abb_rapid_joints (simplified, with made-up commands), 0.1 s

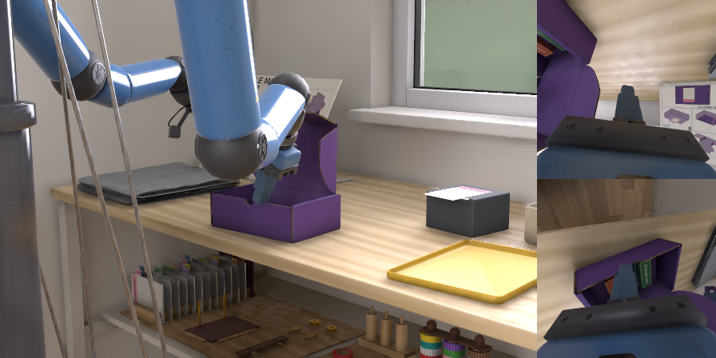R joints -14 11 95 19 -87 30, 532 -27 851, 21 39 -90, 19 88 43, 0. L joints 4 38 56 32 -69 -56, 745 150 902, 43 -47 -77, 73 68 0, 0. Torso joints 689. Base. Camera -773 -809 1166, 85 50 -18, 50 -86 -1
T_ROB_R: MoveAbsJ [-14.1,10.5,94.7,19.1,-87.0,29.8], v10, fine, tool0;
T_ROB_R: g_MoveTo 0.0;
T_ROB_L: MoveAbsJ [4.0,37.8,55.8,32.3,-69.5,-56.1], v10, fine, tool0;
T_ROB_L: g_MoveTo 0.0;
Set_torso [688.9];
Set_base [0.0,0.0,0.0];

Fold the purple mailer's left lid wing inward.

T_ROB_R: MoveAbsJ [-14.3,10.5,93.3,18.7,-86.2,29.7], v60, fine, tool0;
T_ROB_L: MoveAbsJ [1.6,33.3,63.1,30.2,-69.0,-50.3], v300, fine, tool0;
Set_base [-0.2,0.0,0.0];
